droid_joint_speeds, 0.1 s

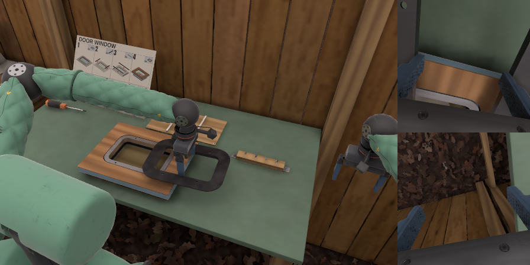R joints 32 101 -25 110 -79 94 -150, 551 -690 122, 0 0 -100, 27 96 0, 110. L joints 109 16 -97 112 -74 81 -5, 581 -152 96, 0 -1 -100, -99 16 0, 100. Torso joints 489. Base. Camera -175 -299 870, 76 11 -64, 14 -99 1

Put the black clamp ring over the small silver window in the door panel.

[0.00, 0.00, -0.01, 0.00, 0.00, -0.01, -0.01, 0.00, 0.00, 0.45, -0.05, 0.18, -0.05, 0.03, -0.35, 0.06, 0.000, 0.000, 0.000, 0.00]
